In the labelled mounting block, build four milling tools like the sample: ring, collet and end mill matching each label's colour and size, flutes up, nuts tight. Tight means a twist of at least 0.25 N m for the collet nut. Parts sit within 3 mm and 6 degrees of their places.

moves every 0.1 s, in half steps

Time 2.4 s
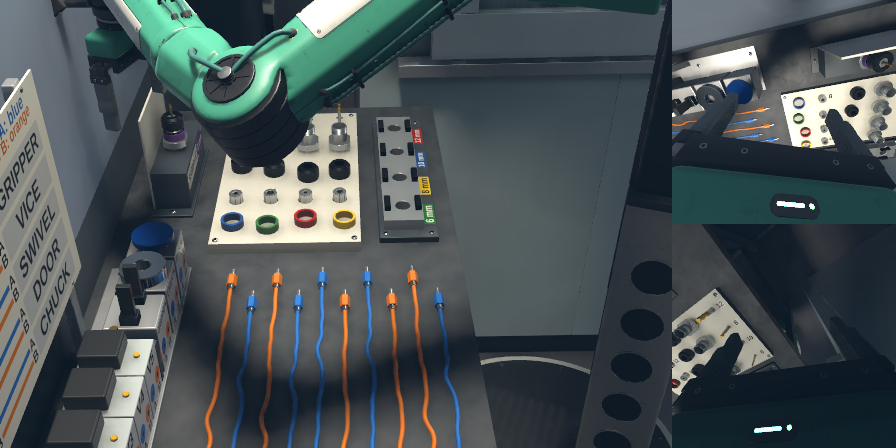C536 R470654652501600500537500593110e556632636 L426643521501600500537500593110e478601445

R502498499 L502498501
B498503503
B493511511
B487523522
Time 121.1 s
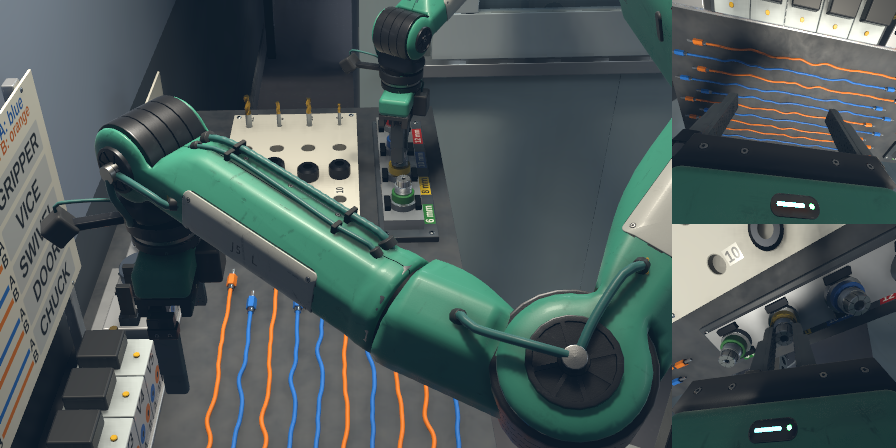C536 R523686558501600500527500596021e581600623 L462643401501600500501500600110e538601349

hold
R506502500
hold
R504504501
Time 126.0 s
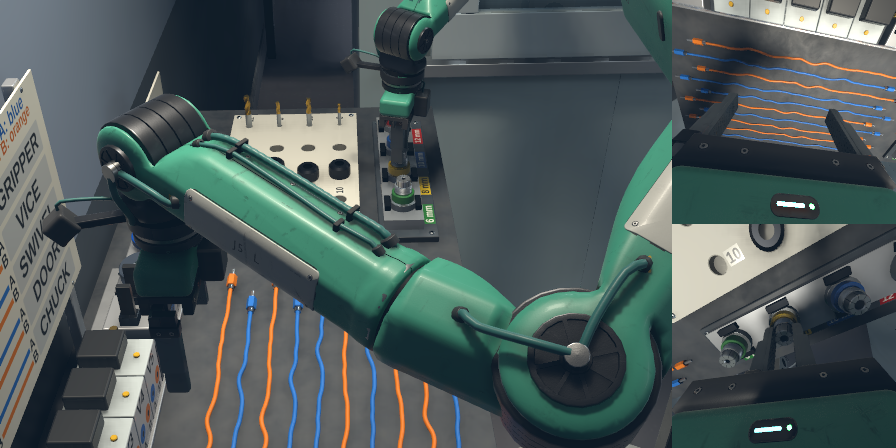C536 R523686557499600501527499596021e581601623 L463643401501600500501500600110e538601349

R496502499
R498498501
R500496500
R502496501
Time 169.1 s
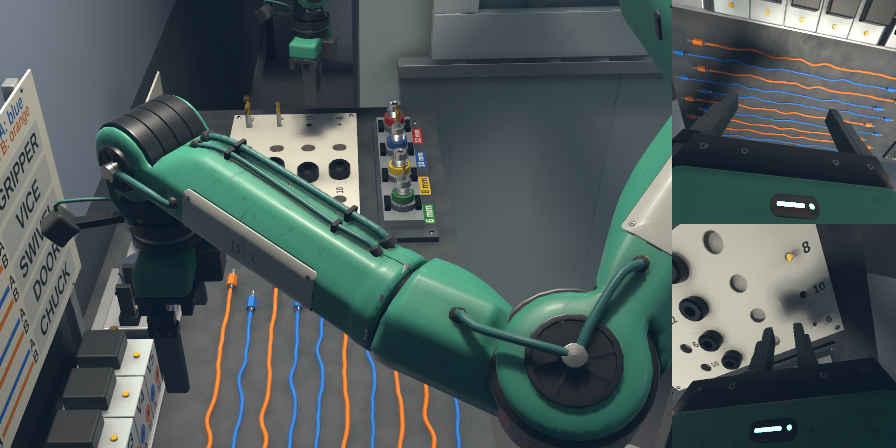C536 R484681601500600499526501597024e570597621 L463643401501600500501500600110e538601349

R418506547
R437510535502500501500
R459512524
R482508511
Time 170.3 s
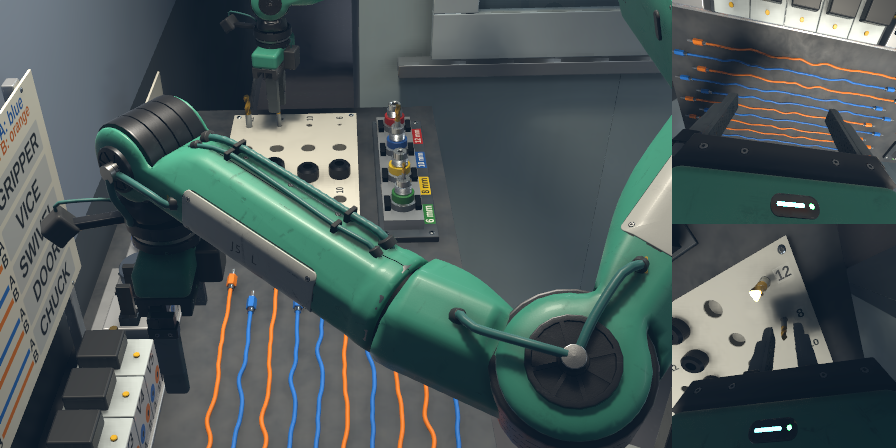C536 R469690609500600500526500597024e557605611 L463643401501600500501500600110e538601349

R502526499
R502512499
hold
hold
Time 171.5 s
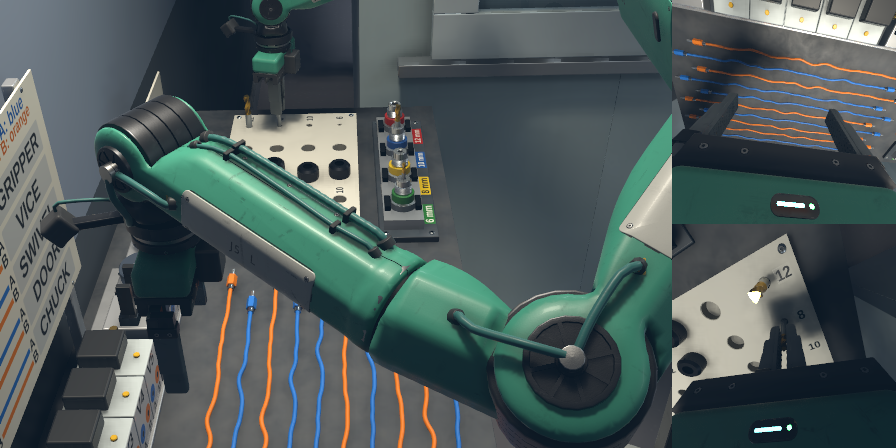C536 R469689609500600500526500597007e558603612 L462643401501600500501500600110e538601349

R559448445
R573462429
R580472423
R579478421
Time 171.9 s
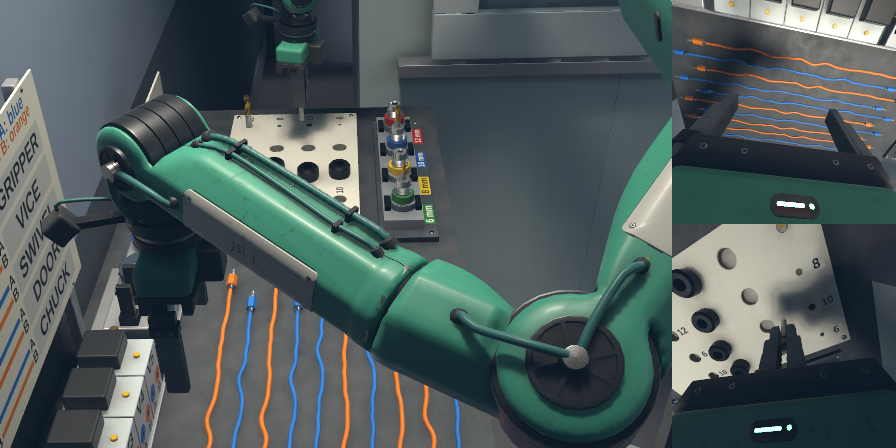C536 R482681596500600501526499597007e569599620 L463643401501600500501500600110e538601349

R581480420
R581480420
R581480422
R581480420e520488511
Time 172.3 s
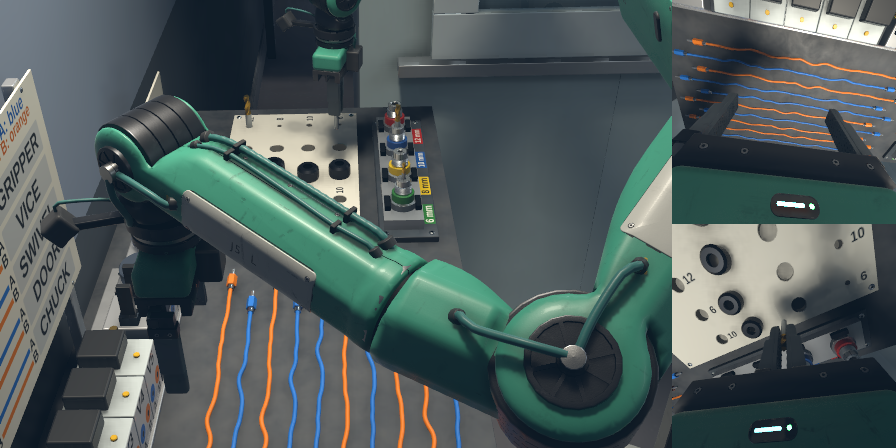C536 R499677579500600501526500597007e577596624 L463643401501600500501500600110e538601349

R579480421
R578480423
R576484426
R562492440
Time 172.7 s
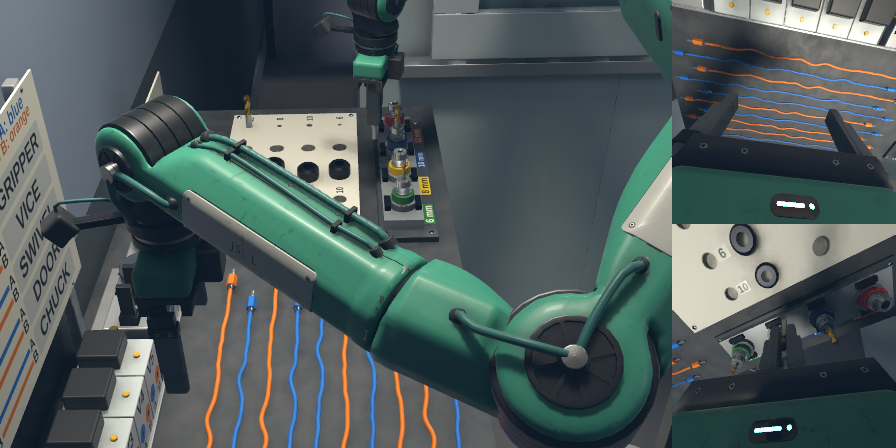C536 R515673563500600501526499597007e580595626 L463643401501600500501500600110e538601349

R542498459
R524500476
hold
hold
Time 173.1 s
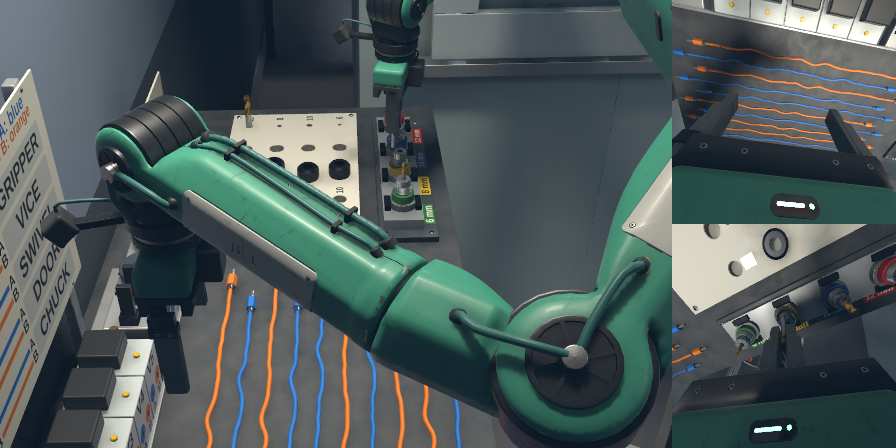C536 R521673558500600500526500597007e581596625 L463643401501600500501500600110e538601349

hold
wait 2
R506500500
R510502499
R512504499
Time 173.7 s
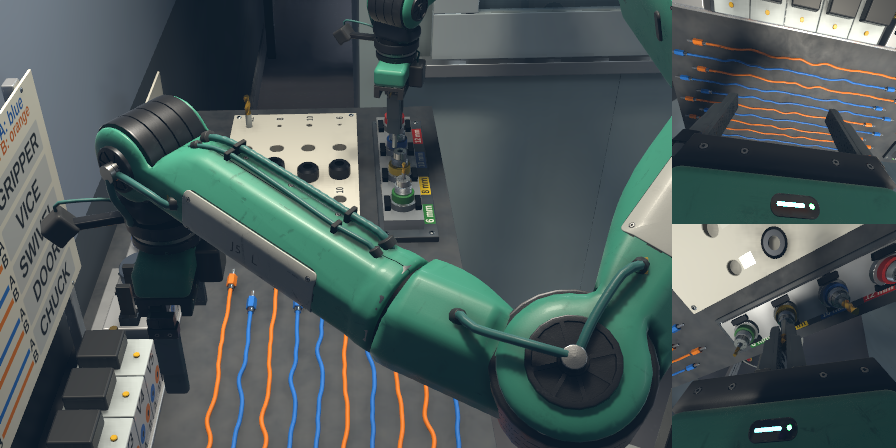C536 R521673558500600500526500597007e581596625 L463643401501600500501500600110e538601349

R512504499
R511506501
R508506500
R506508498
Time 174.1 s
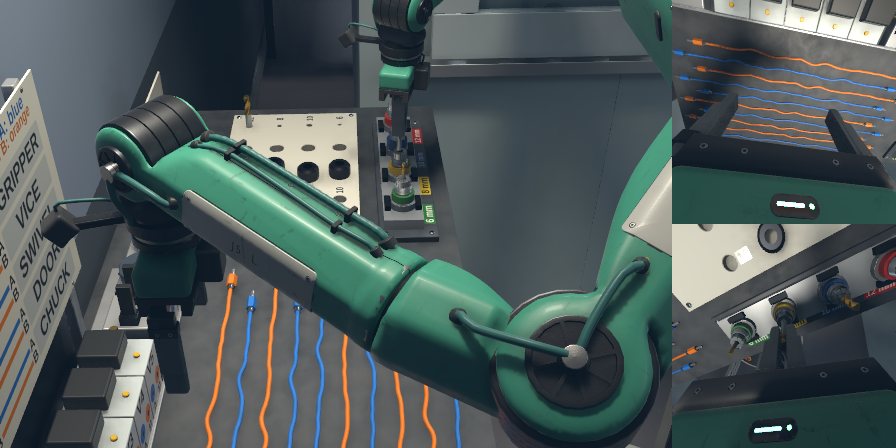C536 R523675558500600500526500597007e582596625 L463643401501600500501500600110e538601349

R504510499
R502510499
R502508499
R502508499
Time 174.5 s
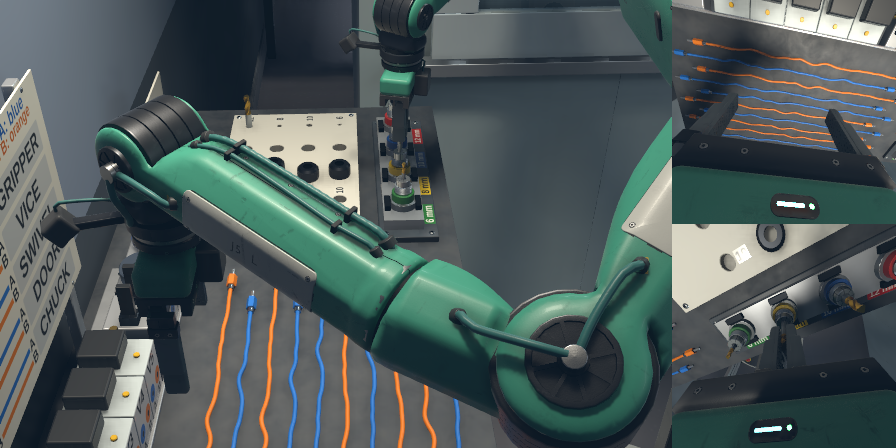C536 R523677558500600500526500597007e583597625 L463643401501600500501500600110e538601349

R502510499
R502510499
R502508499
R502508499
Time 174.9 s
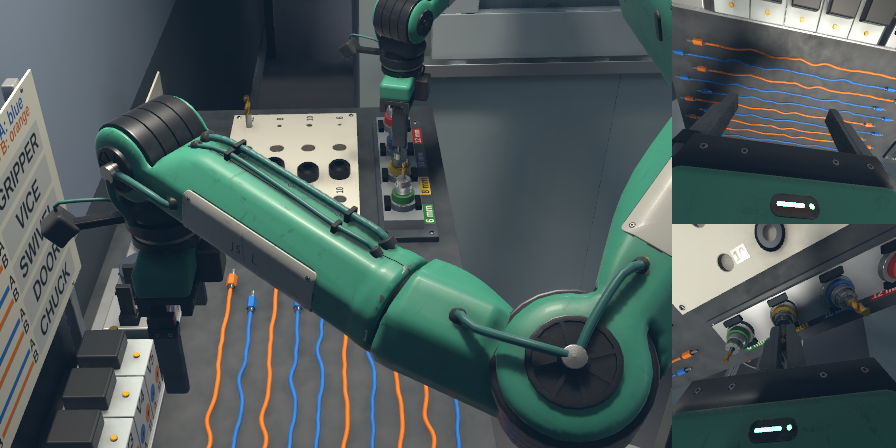C536 R523679558500600500526500597007e583598624 L463643401501600500501500600110e538601349

R502510499
R502510499
R502510499
R502510499
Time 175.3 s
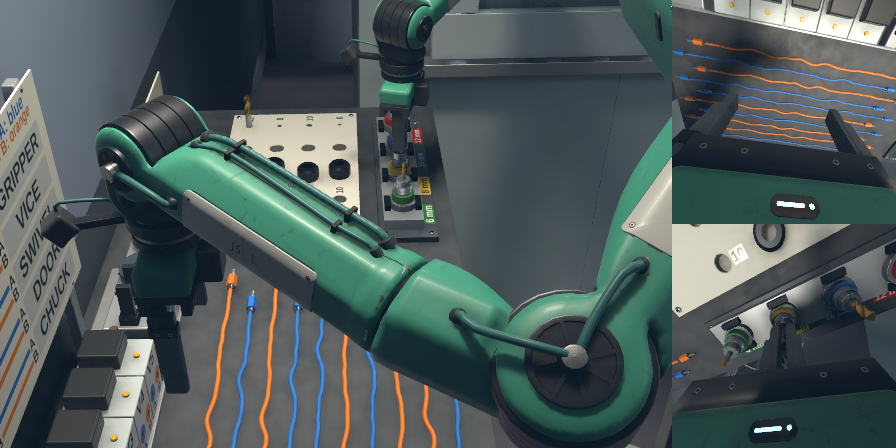C536 R523682558500600500526500597007e583599624 L463643401501600500501500600110e538601349

R502508499
R502504499
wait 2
R502498499
hold
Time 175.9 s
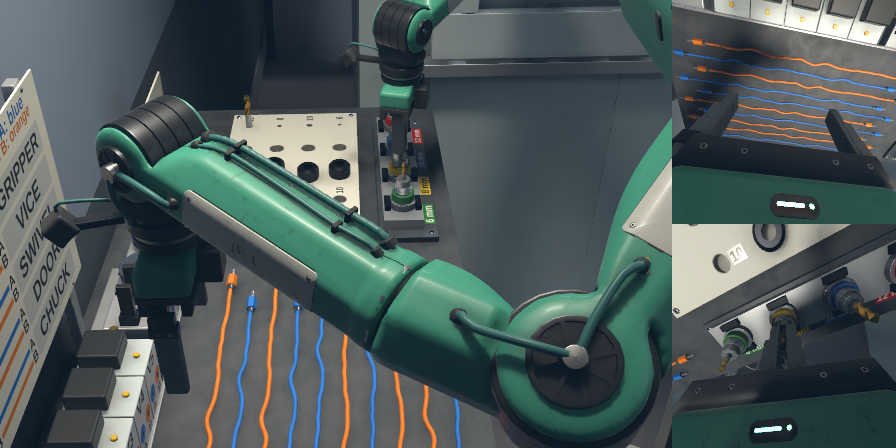C536 R523683558500600500526500597007e583600624 L463643401501600500501500600110e538601349

hold
hold
R502498499500500500512
hold
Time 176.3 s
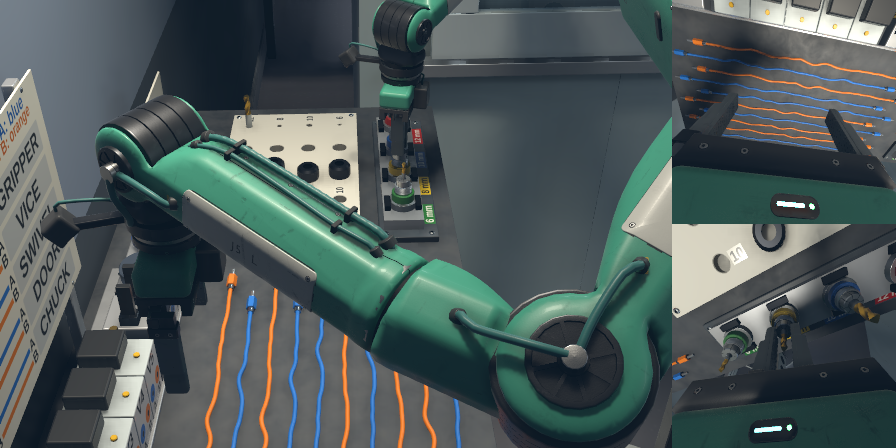C536 R523683558500600500526500597019e583600624 L463643401501600500501500600110e538601349

hold
hold
R501490502500500500508
R495472506
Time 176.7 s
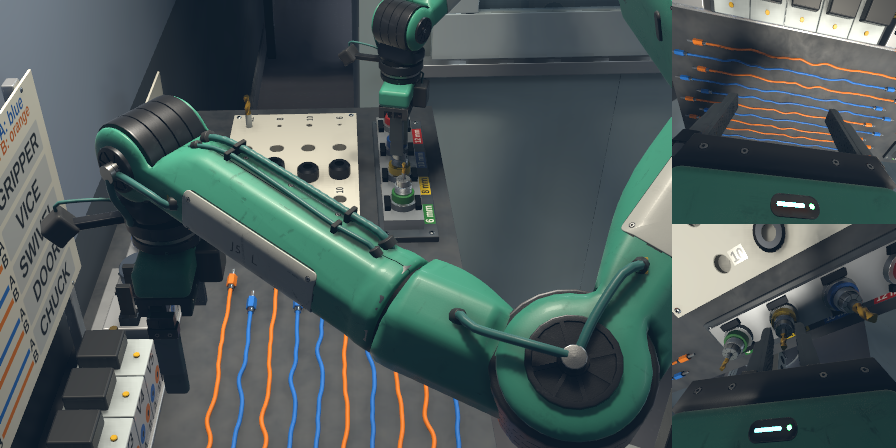C536 R523681558500600500526500597027e583600624 L463643401501600500501500600110e538601349

R480458516
R450462537
R426476555
R417492564
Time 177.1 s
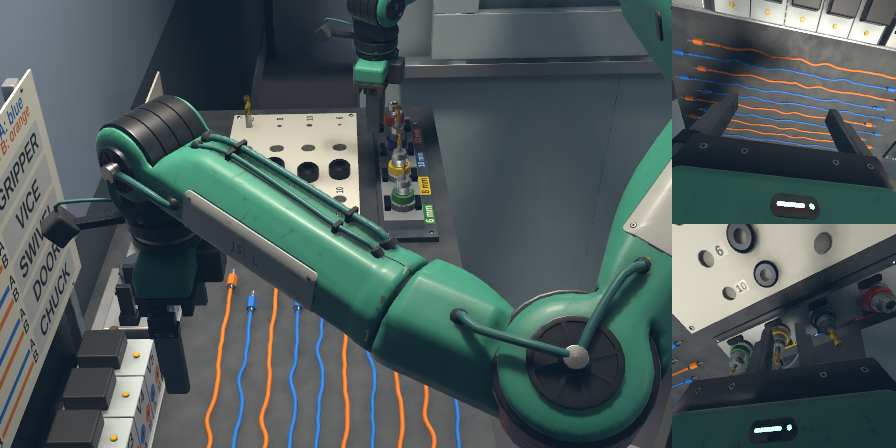C536 R511675567500600500526500597027e580596625 L463643401501600500501500600110e538601349

R415500564
R415504564501500502500
R415502564
R417502564
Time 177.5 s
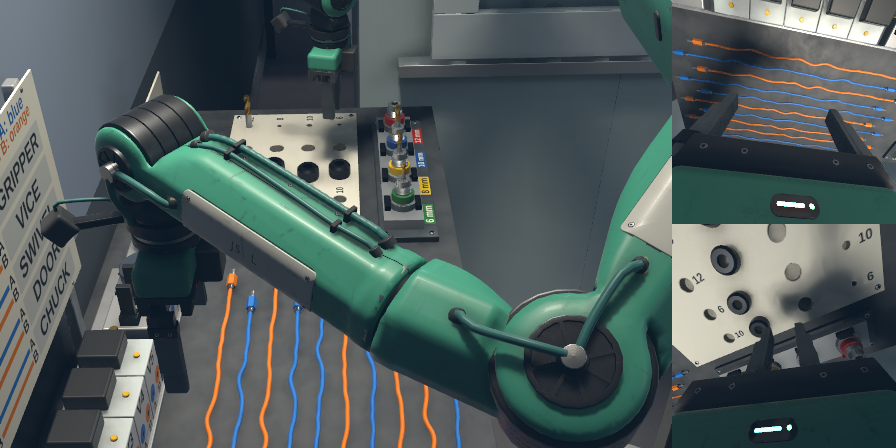C536 R493676581500600500526500597027e574597623 L463643401501600500501500600110e538601349

R415502564
R415504564
R414502563
R415502564
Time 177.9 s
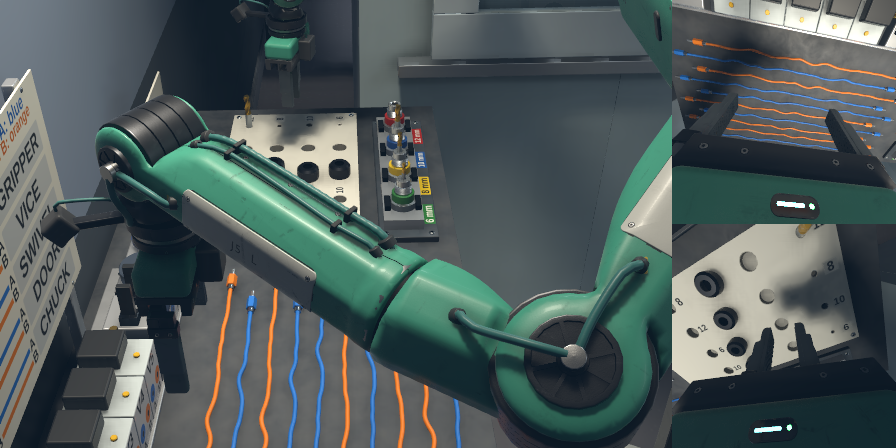C536 R474677594501600499526500597027e564600617 L463643401501600500501500600110e538601349

R415502564
R417504564
R426506555
R445510541
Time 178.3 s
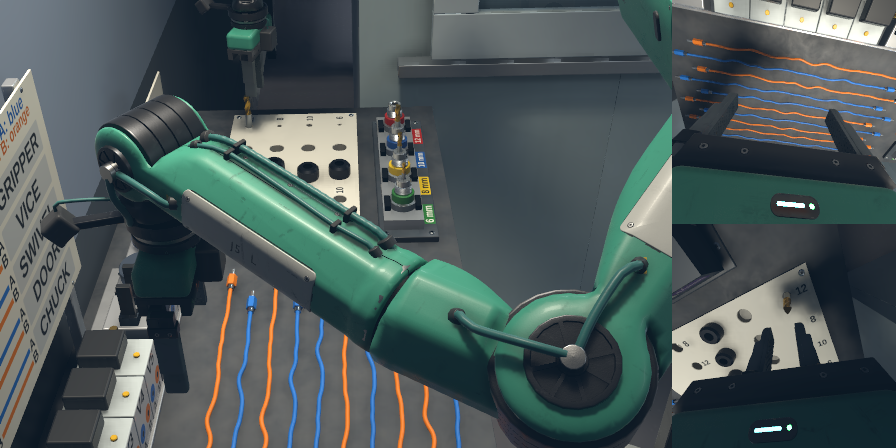C536 R457679607501600499526501597027e550602609 L462643401501600500501500600110e538601349

R466512527
R486506510
hold
hold
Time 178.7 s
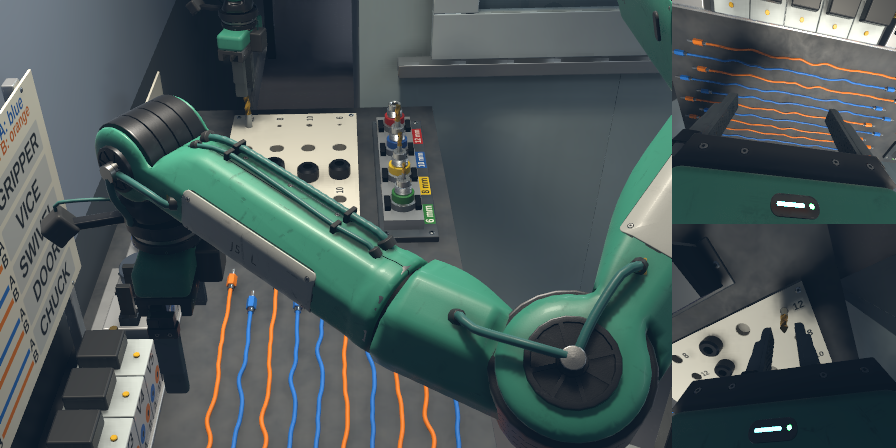C536 R454680609500600500526500597027e545602605 L463643401501600500501500600110e538601349

hold
R502522499
R502548499
R501560498e475516466
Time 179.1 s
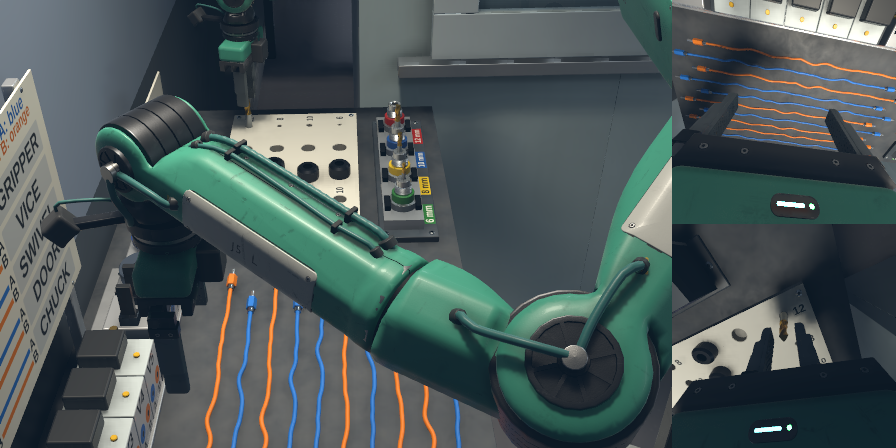C536 R454687609500600500526500597027e544604602 L463643401501600500501500600110e538601349

R501554498
R502536499
R504520499
hold
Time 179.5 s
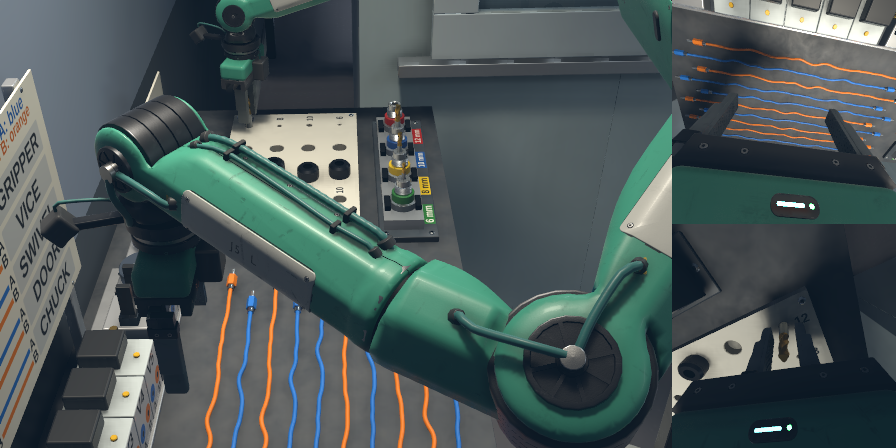C536 R454695609500600500526500597027e541606598 L463643401501600500501500600110e538601349

hold
hold
R501498498500500500473
hold
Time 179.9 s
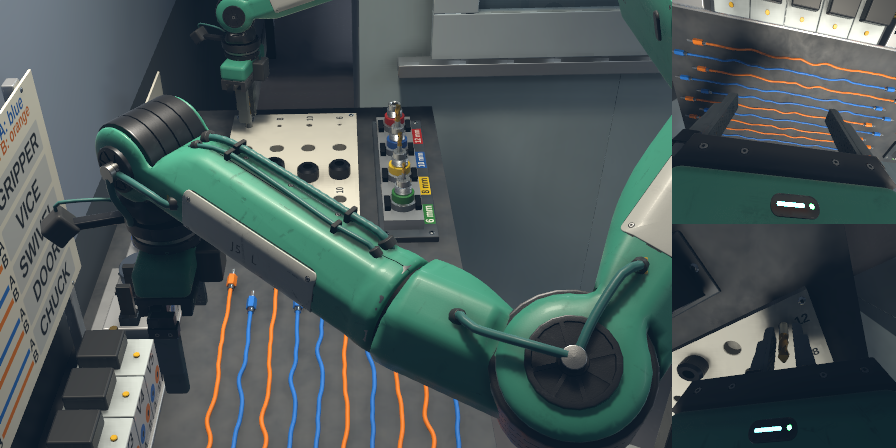C536 R454695609500600500526500597012e541606598 L463643401501600500501500600110e538601349

hold
hold
R504492499
R504474499
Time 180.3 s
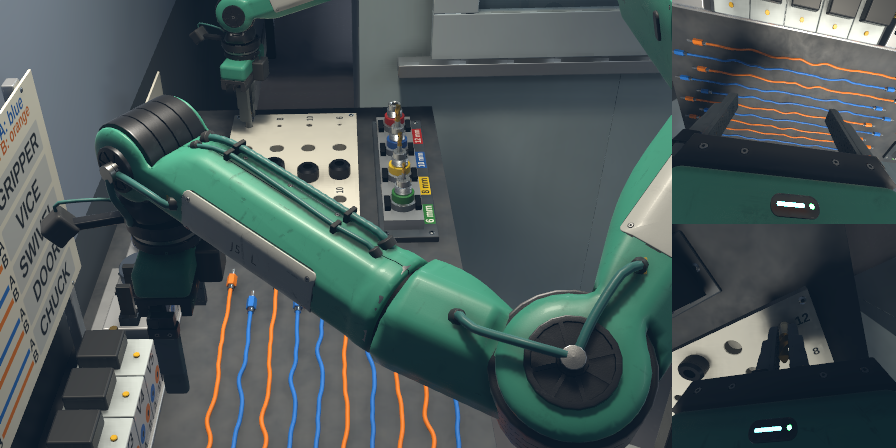C536 R454694609500600500526500597011e541606598 L463643401501600500501500600110e538601349

R508454500
R536442496
R568444491
R592456488500500500500
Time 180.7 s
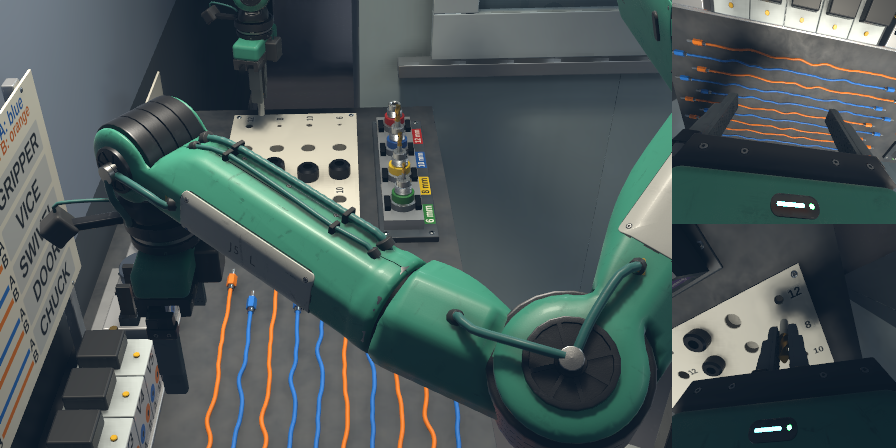C536 R463683608500600501526499597011e551603608 L462643401501600500501500600110e538601349

R600470485e584474565
R604478484
R604480484
R604480484
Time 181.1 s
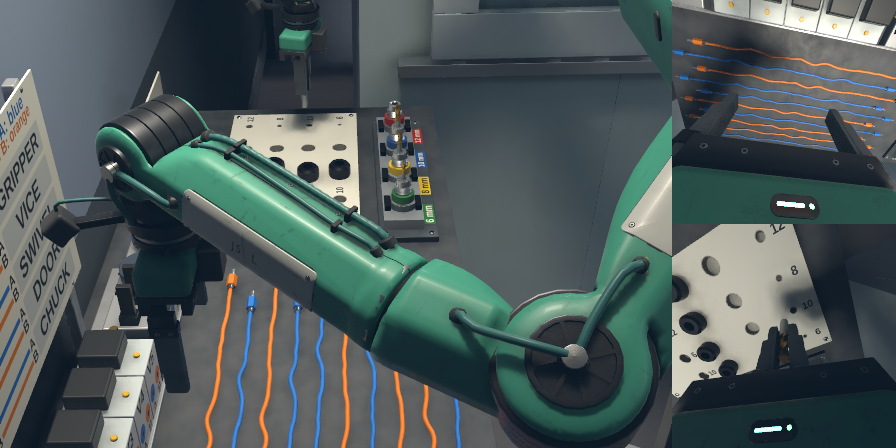C536 R484678605499600501526499597011e570596622 L463643401501600500501500600110e538601349

R604480486
R604478486
R604478484
R602480485
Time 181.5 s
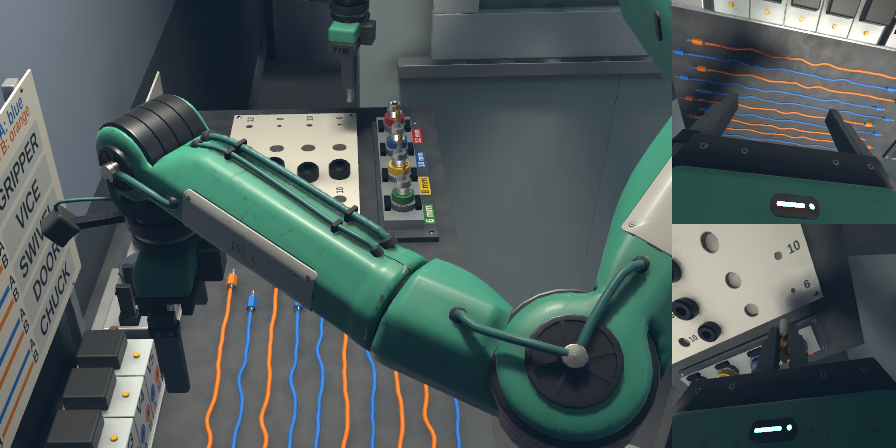C536 R505674602499600501526499597011e585584631 L463643401501600500501500600110e538601349

R596482487
R576490488
R554498491
R530500495
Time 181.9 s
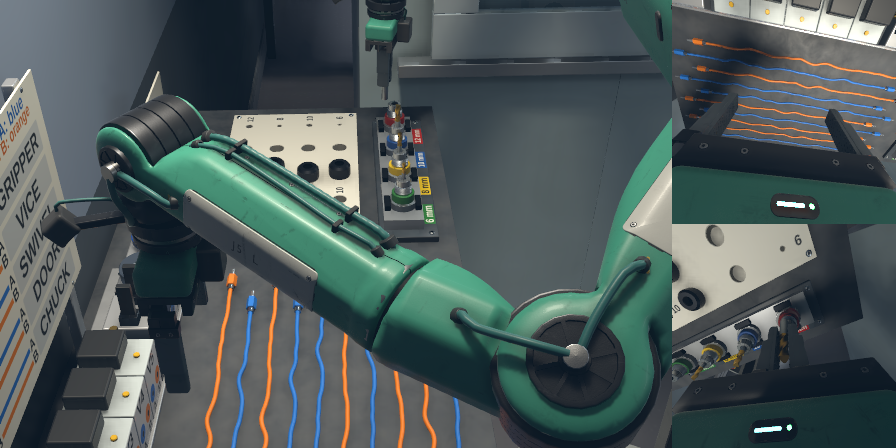C536 R519673600500600501526499597011e592572635 L463643401501600500501500600110e538601349

hold
hold
hold
hold
R506500498
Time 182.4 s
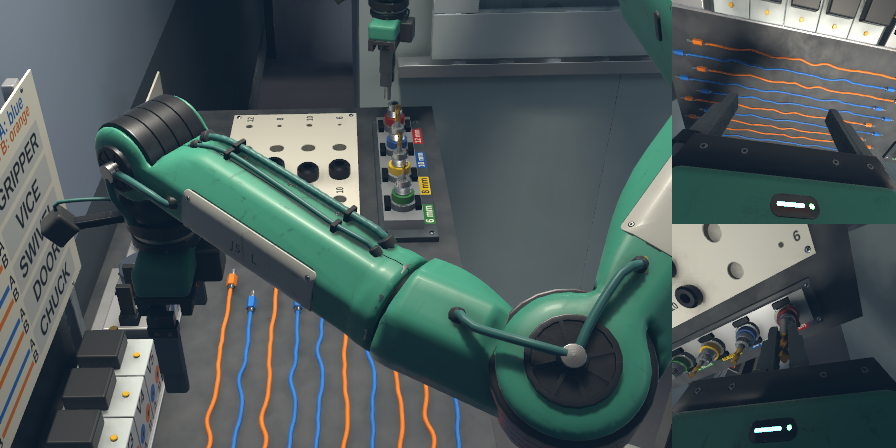C536 R520673600500600500526500597011e593571635 L463643401501600500501500600110e538601349

R510502499
R514502498
R514502498
R512502499
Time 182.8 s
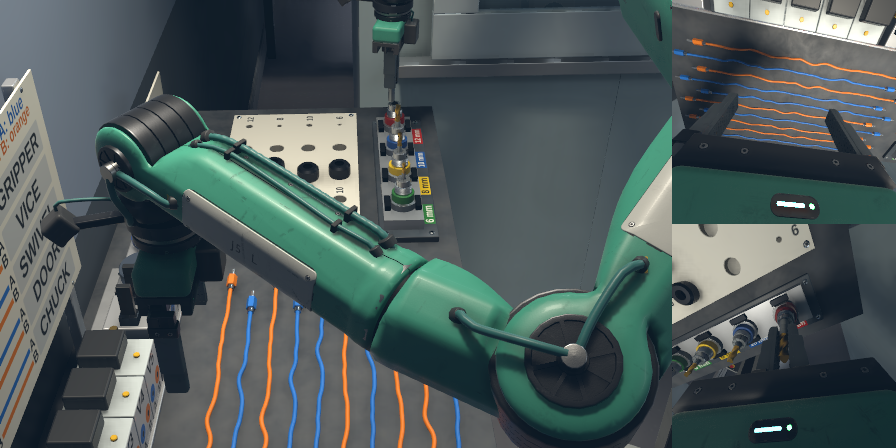C536 R522674600500600500526500597011e594570635 L463643401501600500501500600110e538601349

R510504499
R508506498
R504508499
R502510499
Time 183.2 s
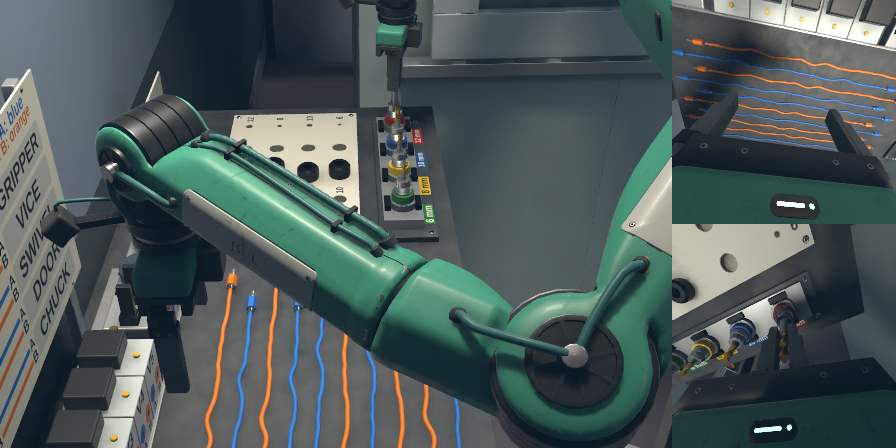C536 R523676600500600500526500597011e594570635 L463643401501600500501500600110e538601349

R501510498
R501508498
R502508499
R502508499
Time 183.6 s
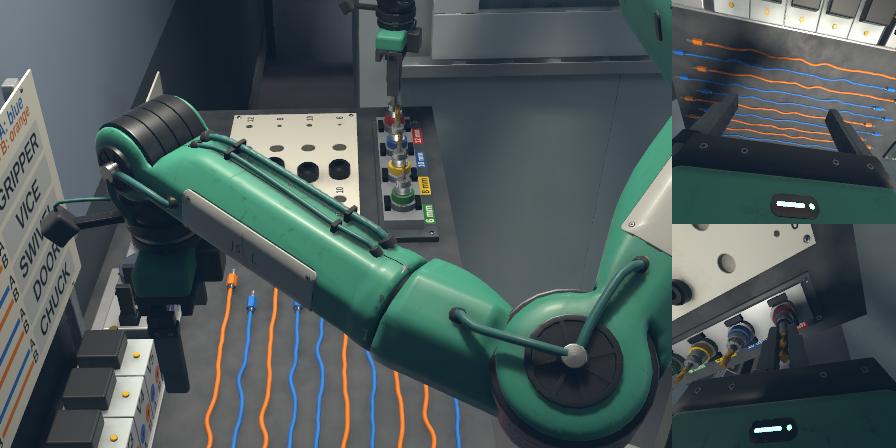C536 R523678600500600500526500597011e593572635 L463643401501600500501500600110e538601349

R501510498
R501510498
R502508499
R502508499
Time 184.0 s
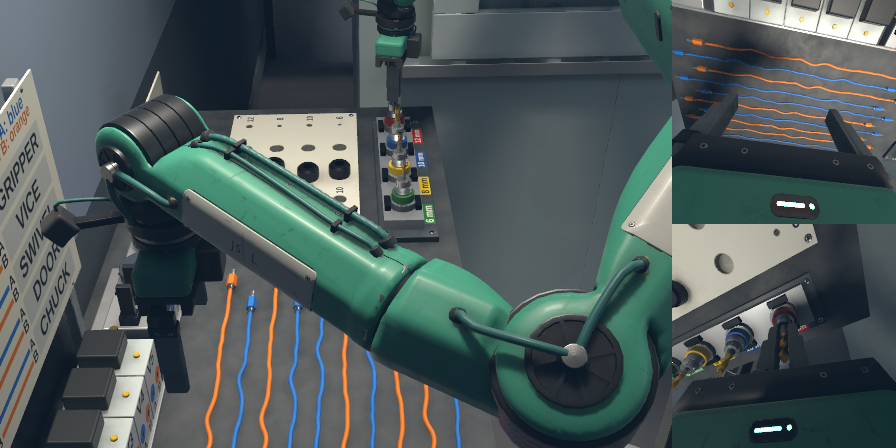C536 R523681600500600500526500597011e593574634 L463643401501600500501500600110e538601349

R504508499
R503510497
R501508498
R502504499
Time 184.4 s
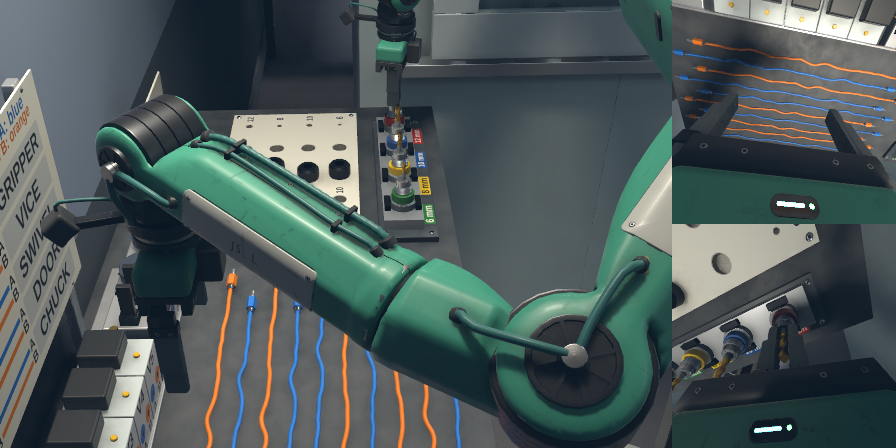C536 R523683600500600500526500597011e593576634 L463643401501600500501500600110e538601349

hold
hold
R502502499500500500512
hold
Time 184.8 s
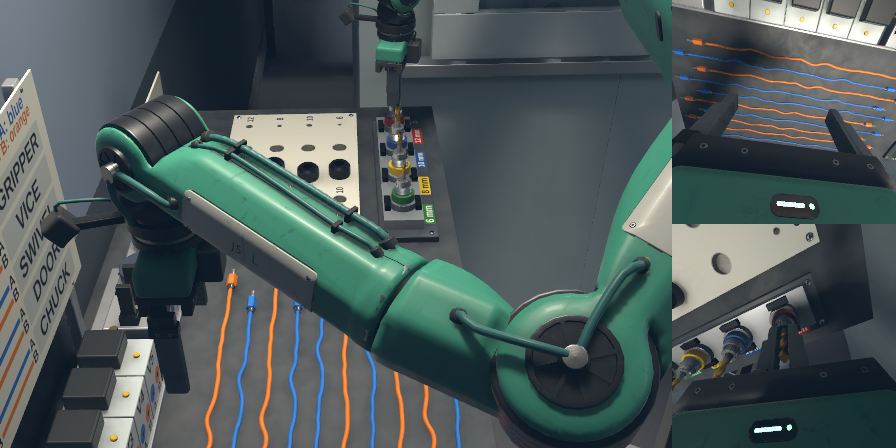C536 R523683600500600500526500597020e593576634 L463643401501600500501500600110e538601349

hold
hold
R504484499500500500530
R504458499
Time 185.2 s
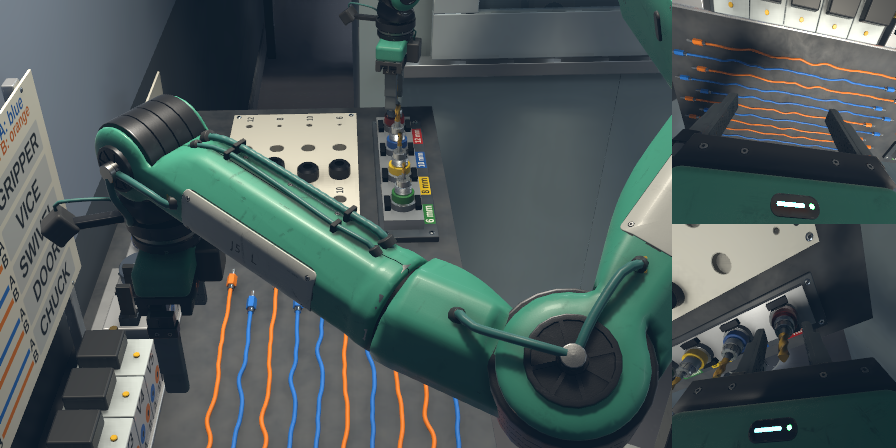C536 R523681600500600500526500597053e593576634 L462643401501600500501500600110e538601349

R501430496
R498408492
R484422475
R466472447
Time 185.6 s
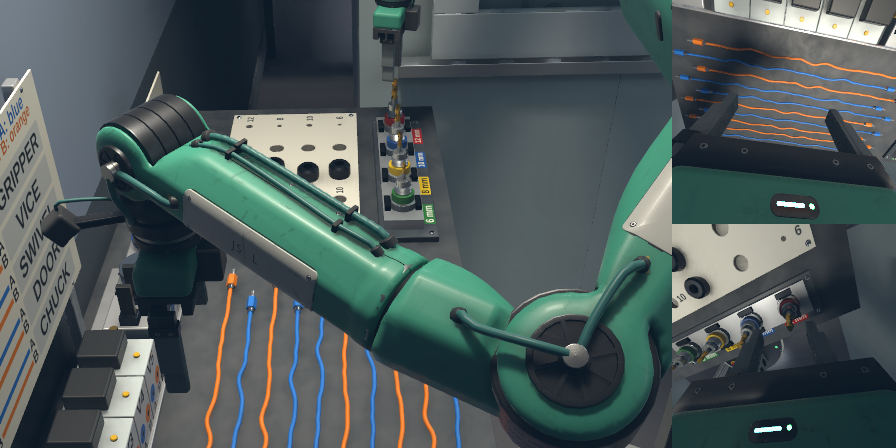C536 R521666597500600500526500597053e594566636 L463643401501600500501500600110e538601349

R450520427
R446546422e446612466
R447556424
R448556423
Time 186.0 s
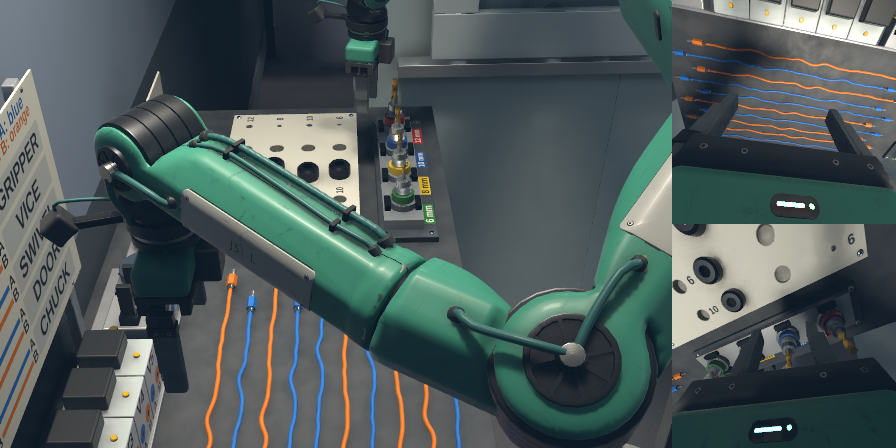C536 R509676581501600500526500597053e585587630 L462643401501600500501500600110e538601349

R451556425
R449558425
R459554437
R470544455
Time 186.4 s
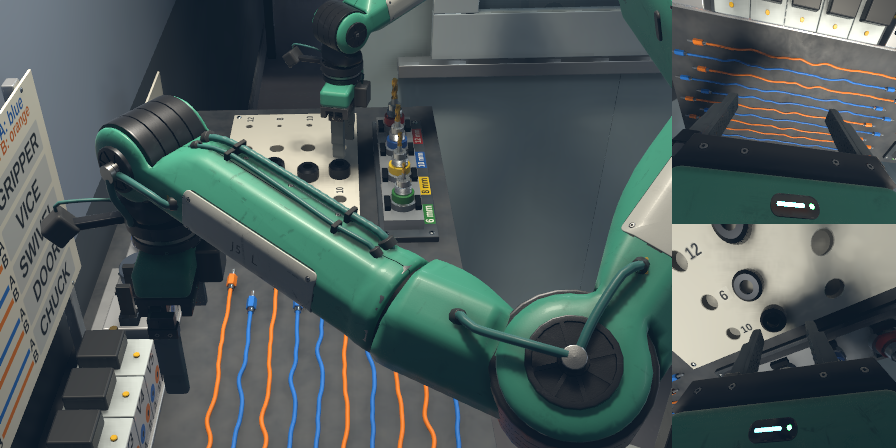C536 R499688567501600500526500597053e574605618 L462643401501600500501500600110e538601349

R484528475
R495512489
hold
hold
